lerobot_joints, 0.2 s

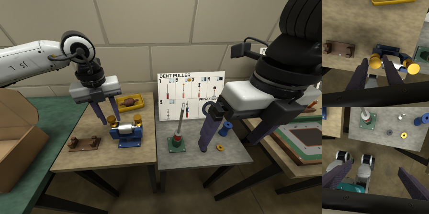R joints 117 56 -83 134 -59 100 -99, 280 -200 214, 0 0 -100, 0 -100 0, 128. L joints 98 36 -87 99 -83 97 -100, 462 150 139, 0 0 -100, 28 -96 0, 40. Torso joints 319. Base. Camera 152 -10 473, 73 -9 -68, -12 -99 0
{"right_j1.pos": 116.7, "right_j2.pos": 56.1, "right_j3.pos": -83.2, "right_j4.pos": 133.7, "right_j5.pos": -58.8, "right_j6.pos": 99.8, "right_j7.pos": -98.8, "right_grip.pos": 100, "left_j1.pos": 98.0, "left_j2.pos": 35.8, "left_j3.pos": -87.2, "left_j4.pos": 98.6, "left_j5.pos": -82.5, "left_j6.pos": 96.6, "left_j7.pos": -100.4, "left_grip.pos": 31, "t1.pos": 319.0, "forward.pos": 0.0, "left.pos": 0.0, "turn_left.pos": 0.0}

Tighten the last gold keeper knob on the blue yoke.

{"right_j1.pos": 116.7, "right_j2.pos": 56.1, "right_j3.pos": -83.2, "right_j4.pos": 133.7, "right_j5.pos": -58.8, "right_j6.pos": 99.8, "right_j7.pos": -98.8, "right_grip.pos": 100, "left_j1.pos": 98.2, "left_j2.pos": 35.8, "left_j3.pos": -87.4, "left_j4.pos": 98.5, "left_j5.pos": -82.4, "left_j6.pos": 96.5, "left_j7.pos": -89.5, "left_grip.pos": 31, "t1.pos": 319.1, "forward.pos": -0.2, "left.pos": 0.0, "turn_left.pos": 0.0}
